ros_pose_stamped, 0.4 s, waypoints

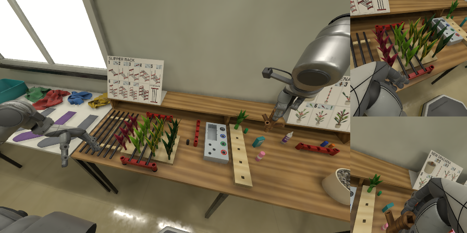R 553 -259 396, -6 -1 -100, 85 -52 -5, 20, tips 15 30 134, 26 67 135, 6 64 134, -12 47 60. L 318 428 254, -49 -50 -71, -87 19 46, 104, tips 9 10 133, 25 -112 135, 7 -113 135, -11 -113 131. Base. Camera 134 19 713, 71 16 -69, 22 -98 0
right_pose: {position: {x: 0.5533, y: -0.2587, z: 0.3965}, orientation: {x: -0.872, y: -0.488, z: 0.030, w: 0.010}}
right_gripper: {position: 0.0197}
right_thumb: {thumb_x: 0.0152, thumb_y: 0.0299, thumb_z: 0.1339}
right_index: {index_x: 0.0259, index_y: 0.0673, index_z: 0.1354}
right_middle: {middle_x: 0.0061, middle_y: 0.0642, middle_z: 0.1344}
right_ring: {ring_x: -0.0115, ring_y: 0.0468, ring_z: 0.0600}
left_pose: {position: {x: 0.3184, y: 0.4277, z: 0.2538}, orientation: {x: 0.638, y: -0.671, z: 0.014, w: 0.378}}
left_gripper: {position: 0.1037}
left_thumb: {thumb_x: 0.0088, thumb_y: 0.0099, thumb_z: 0.1331}
left_index: {index_x: 0.0249, index_y: -0.1125, index_z: 0.1348}
left_middle: {middle_x: 0.0065, middle_y: -0.1126, middle_z: 0.1353}
left_ring: {ring_x: -0.0113, ring_y: -0.1132, ring_z: 0.1313}
base: {forward: 0.0000, left: 0.0000, turn_left: 0.000}

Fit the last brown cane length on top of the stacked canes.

right_pose: {position: {x: 0.5474, y: -0.2581, z: 0.4061}, orientation: {x: -0.868, y: -0.496, z: 0.033, w: 0.014}}
right_gripper: {position: 0.0049}
right_thumb: {thumb_x: 0.0142, thumb_y: 0.0439, thumb_z: 0.1308}
right_index: {index_x: 0.0245, index_y: 0.0594, index_z: 0.1329}
right_middle: {middle_x: 0.0060, middle_y: 0.0591, middle_z: 0.1323}
right_ring: {ring_x: -0.0111, ring_y: 0.0462, ring_z: 0.0601}
left_pose: {position: {x: 0.3185, y: 0.4278, z: 0.2537}, orientation: {x: 0.638, y: -0.671, z: 0.013, w: 0.377}}
base: {forward: 0.0000, left: 0.0001, turn_left: 0.000}
